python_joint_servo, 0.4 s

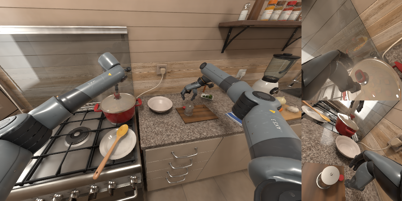R joints 74 64 -63 40 123 -78 -67, 673 -455 113, 0 1 -100, 57 82 1, 39, tips 17 19 124, 26 75 125, 6 75 125, -13 40 67. L joints 84 29 -58 68 43 -82 64, 761 45 226, 12 3 -99, -97 -19 -12, 62, tips 17 -7 124, 27 -86 125, 6 -86 125, -16 -86 121. Torso joints 646. Base. Head -15 34. Camera 136 -23 520, 80 -22 -56, -26 -97 0
right.servo_j([1.293, 1.126, -1.101, 0.699, 2.143, -1.366, -1.165])
right.gripper.move(0.039)
right.move_thumb(0.017, 0.019, 0.124)
right.move_index(0.026, 0.075, 0.125)
right.move_middle(0.006, 0.075, 0.125)
right.move_ring(-0.013, 0.040, 0.067)
left.servo_j([1.463, 0.504, -1.015, 1.188, 0.751, -1.437, 1.109])
left.gripper.move(0.062)
left.move_thumb(0.017, -0.007, 0.124)
left.move_index(0.027, -0.086, 0.125)
left.move_middle(0.006, -0.086, 0.125)
left.move_ring(-0.016, -0.086, 0.121)
torso.move(0.646)
base.move(0.000, 0.000, 0.000)
head.move(-0.263, 0.595)

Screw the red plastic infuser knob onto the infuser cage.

right.servo_j([1.346, 0.934, -1.035, 0.359, 2.046, -1.472, -1.349])
right.move_thumb(0.017, 0.018, 0.124)
right.move_index(0.026, 0.074, 0.124)
right.move_ring(-0.013, 0.040, 0.066)
left.servo_j([1.464, 0.503, -1.015, 1.191, 0.750, -1.441, 1.111])
head.move(-0.261, 0.595)
